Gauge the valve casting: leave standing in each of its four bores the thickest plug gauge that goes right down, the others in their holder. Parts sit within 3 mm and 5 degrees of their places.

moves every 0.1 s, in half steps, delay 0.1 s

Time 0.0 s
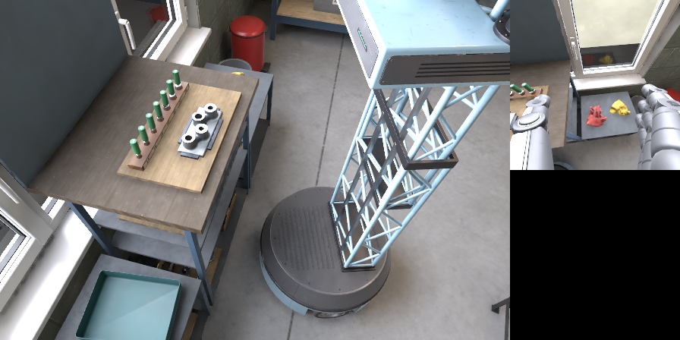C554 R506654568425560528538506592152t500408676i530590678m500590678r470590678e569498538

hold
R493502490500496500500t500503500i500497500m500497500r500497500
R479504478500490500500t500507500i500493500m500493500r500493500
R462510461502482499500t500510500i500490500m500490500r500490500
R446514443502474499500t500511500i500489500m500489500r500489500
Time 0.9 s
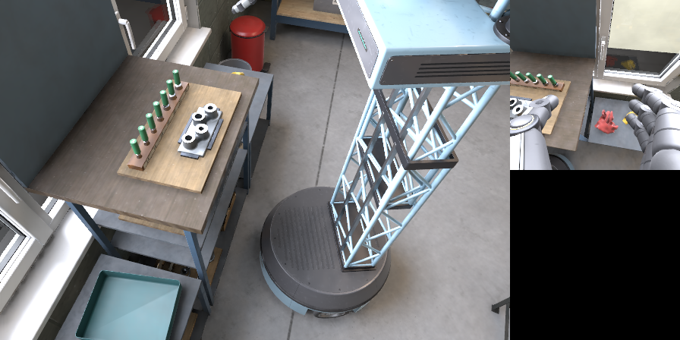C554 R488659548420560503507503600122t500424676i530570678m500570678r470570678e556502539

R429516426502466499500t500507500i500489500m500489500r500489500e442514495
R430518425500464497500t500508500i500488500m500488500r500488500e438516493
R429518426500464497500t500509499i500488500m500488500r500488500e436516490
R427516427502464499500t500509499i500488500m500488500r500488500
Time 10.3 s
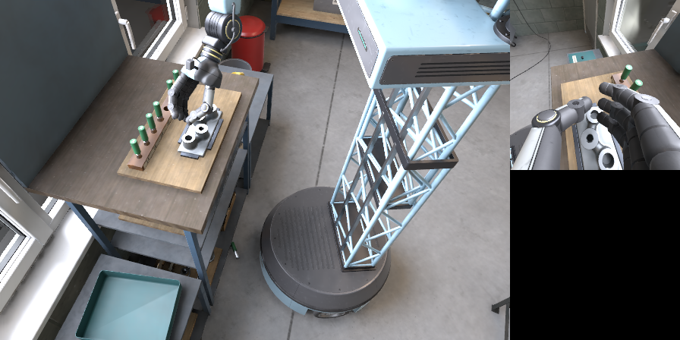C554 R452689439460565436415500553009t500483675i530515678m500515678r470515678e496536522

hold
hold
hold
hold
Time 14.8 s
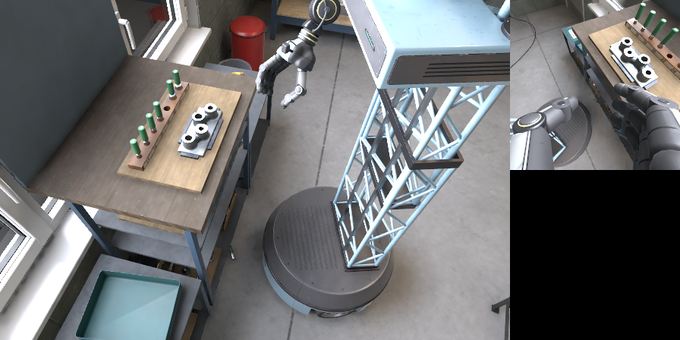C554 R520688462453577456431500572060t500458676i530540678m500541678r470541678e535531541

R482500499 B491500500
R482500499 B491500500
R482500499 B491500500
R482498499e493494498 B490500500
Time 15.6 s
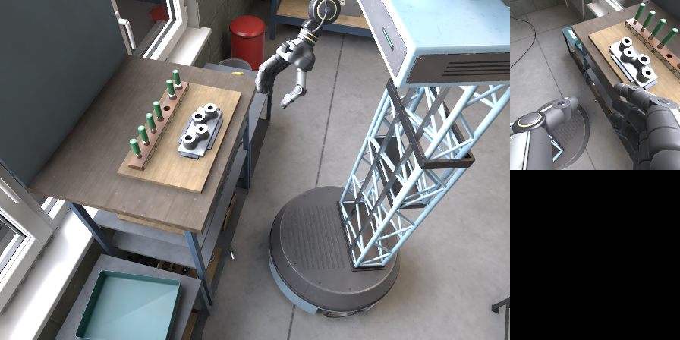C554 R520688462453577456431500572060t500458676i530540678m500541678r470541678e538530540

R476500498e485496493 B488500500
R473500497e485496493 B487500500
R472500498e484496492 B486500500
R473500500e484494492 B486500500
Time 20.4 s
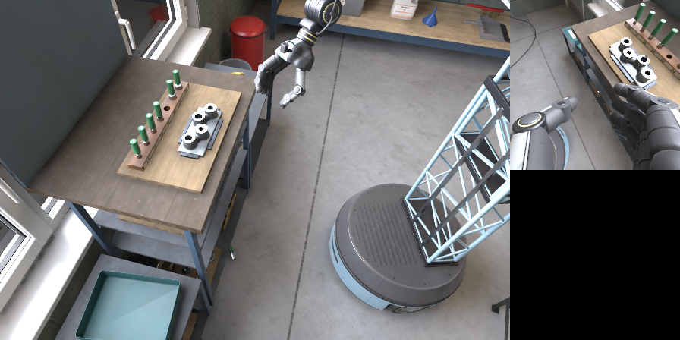C554 R520688462454577456431500572060t500458676i530540678m500541678r470541678e591532529

R483500497e501506502 B492500500
R484500499e501506502 B492500500
R486500501e502506503 B493500500
R487498499e502502503 B494500500
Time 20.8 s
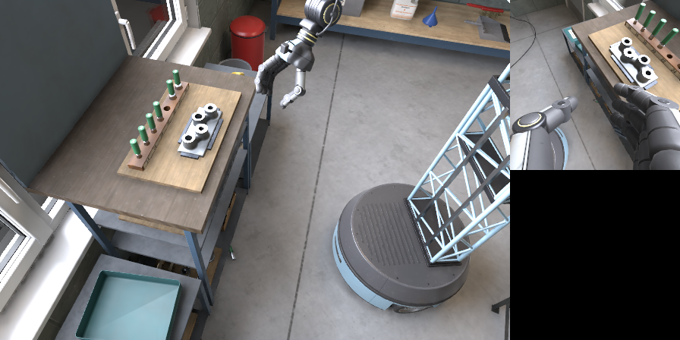C554 R520689462454577456431500572060t500458676i530540678m500541678r470541678e594534529

R489500498e501502502 B494500500
R490500500e501502502 B494500500
R493498500e501502502 B495500500
R493500500e501502502 B496500500
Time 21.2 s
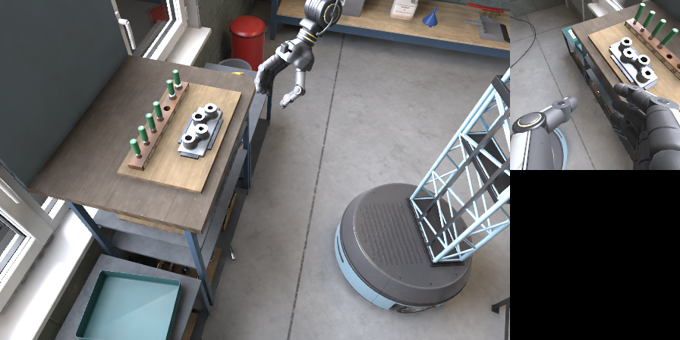C554 R520688462454577456431500572060t500458676i530540678m500541678r470541678e597535530

R492502499e501502502 B497500500
R494500499e501502502
R497498500 B499500500
R497500500 B499500500
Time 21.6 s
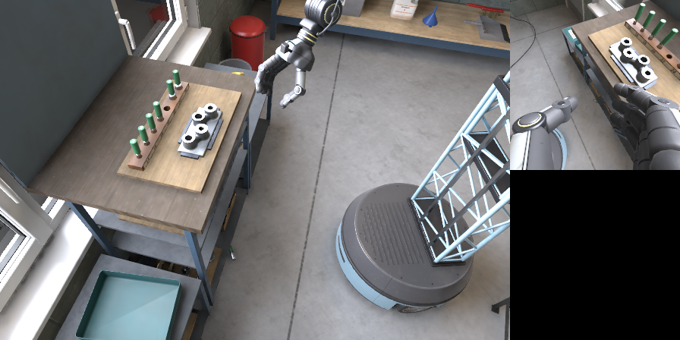C554 R520688462453577456431500572060t500458676i530540678m500541678r470541678e598535530

hold
R500500500
hold
hold
R508504497498504504500
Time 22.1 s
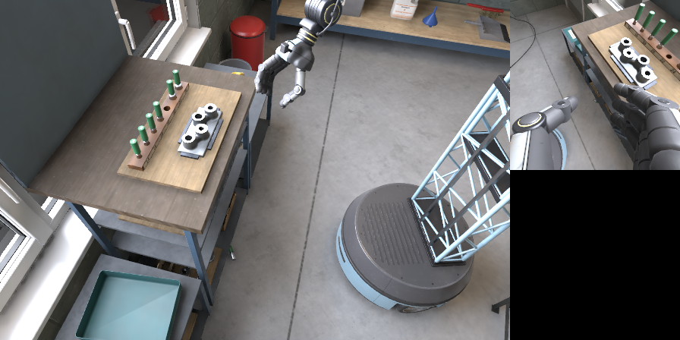C554 R520688462453577456431500572060t500458676i530540678m500541678r470541678e598536530

R512510496494508509500
R519516496491514514500
R528522497489518518500
R532526496487520522500
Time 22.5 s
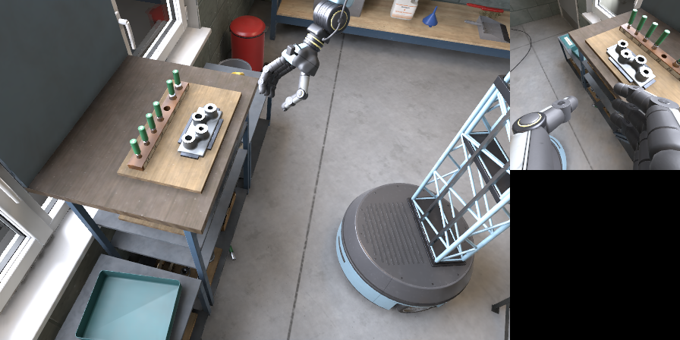C554 R523691461442569456438499579060t500457676i530540678m500541678r470541678e596538528

R532526496485522523500
R532526494485524523500
R531526495485522523500
R531526495487522522500e552598531
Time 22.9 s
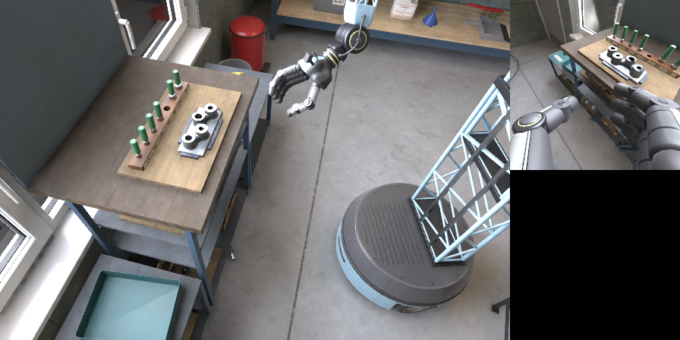C554 R529696461427555460450498587060t500457676i530540678m500541678r470541678e600551533

R528522494488520521500e554592527
R521516495492514516500e546574519
R512512496493510510500e530550510
R506506498e516524505
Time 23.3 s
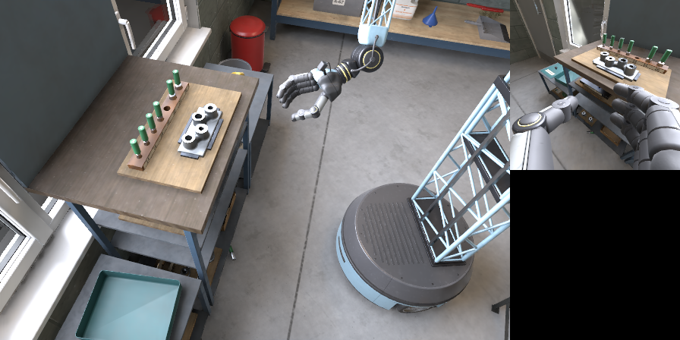C554 R534700460415541466463500593060t500457676i530540678m500541678r470541678e612571539

Re506510501
hold
hold
hold
R500504500
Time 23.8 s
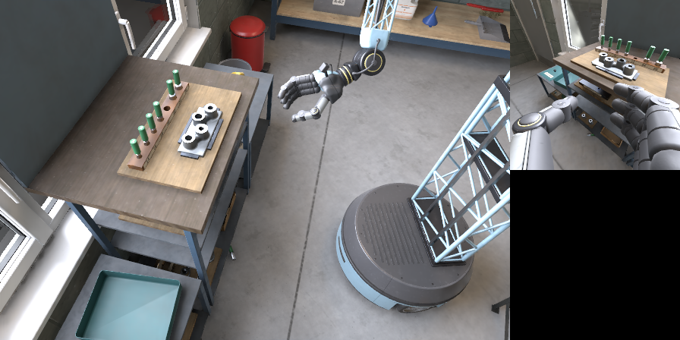C554 R534700460415541466463500593060t500457676i530540678m500541678r470541678e613572539

R500510500e500510500
R500516500e500516500
R500522500e500522500
R500528500e499528498
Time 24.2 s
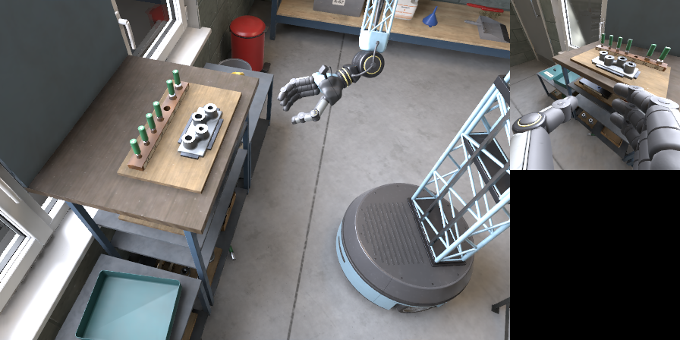C554 R534703460415541466463500593060t500457676i530540678m500541678r470541678e613574539

R500534500e499534498
R500540500e499538498
R500542500e499540498
R500536500e500538500
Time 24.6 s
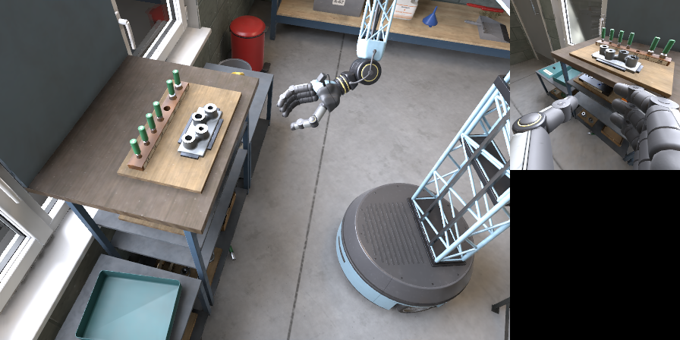C554 R534712460415541466463500593060t500457676i530540678m500541678r470541678e612584538

R500538500e500538500
R500536500e500536500
R500534500e500536500
R500538500e500540500
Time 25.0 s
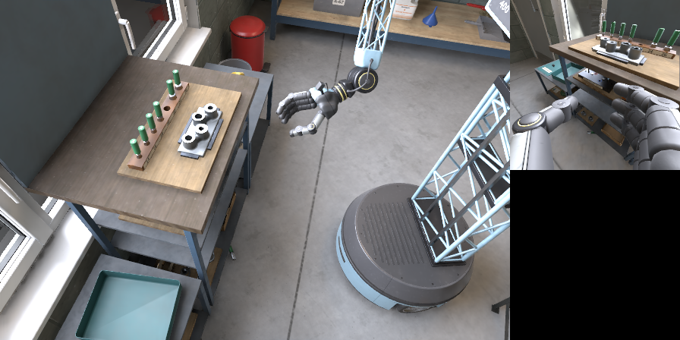C554 R534720460415541466463500593060t500457676i530540678m500541678r470541678e612592539

R502542499e499542498
R502536499e500536500
R500534500e500536500
R500536500e500538500
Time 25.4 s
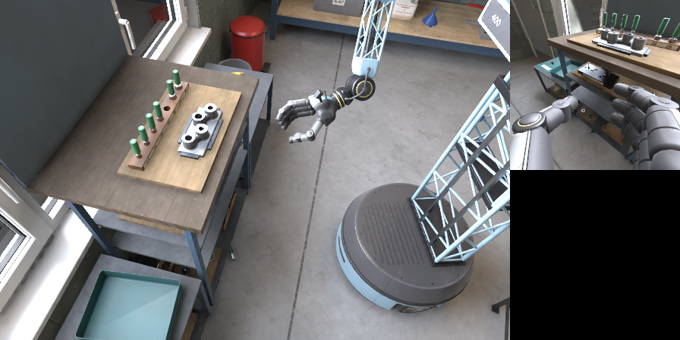C554 R534727460415541466463500593060t500457676i530540678m500541678r470541678e612598538

R500538500e500538500
R500536500e500538500
R500540500e499540498
R500534500e500536500
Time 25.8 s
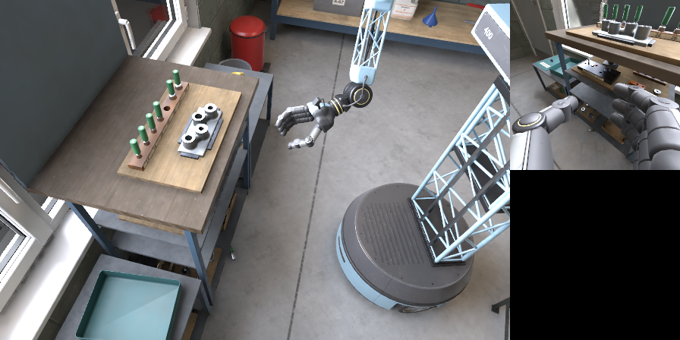C554 R534737460415541466463500593060t500457676i530540678m500541678r470541678e612609538

R500536500e500538500
R500540500e500540500
R500540500e499542498
R500540500e500540500
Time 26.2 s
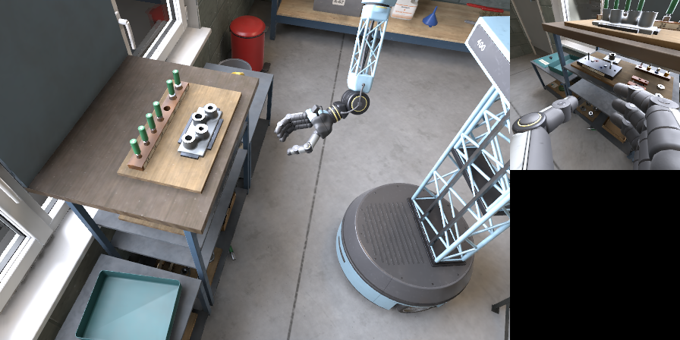C554 R534744460415541466463500593060t500457676i530540678m500541678r470541678e612615538

R500540500e500540500
R500538500e500540500
R500538500e500540500
R500540500e500540500
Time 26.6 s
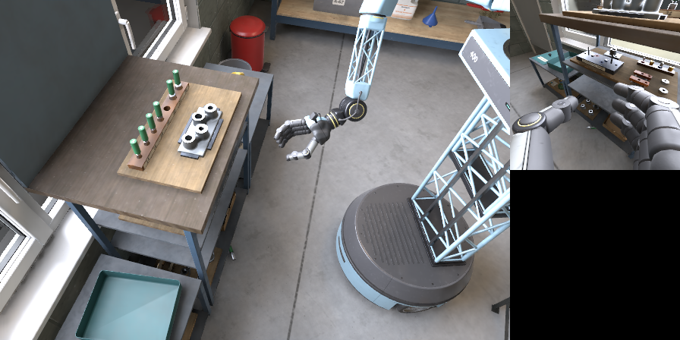C554 R534754460415541466463500593060t500457676i530540678m500541678r470541678e612625539

R500540500e499540498
R502536499e500536500
R500534497e500536500
R500536500e500538500
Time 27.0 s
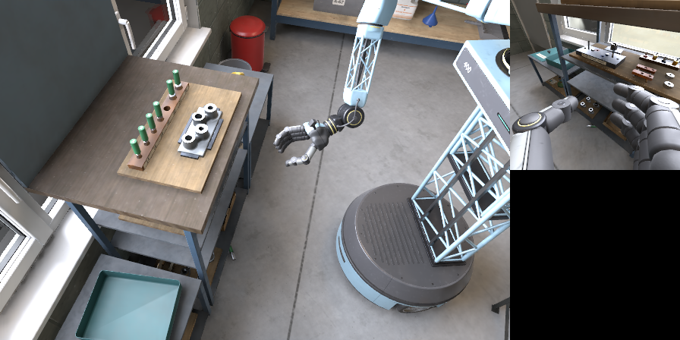C554 R534762460415541466463500593060t500457676i530540678m500541678r470541678e612634538

R500538500e500538500
R500538500e500538500
R500536500e500538500
R500540500e500540500
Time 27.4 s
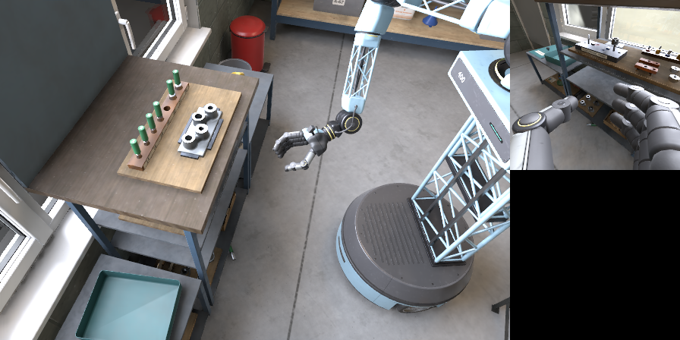C554 R534770460415541466463500593060t500457676i530540678m500541678r470541678e612642539

R500542500e499542498
R500540500e499540498
R500534500e500536500
R500534500e500536500
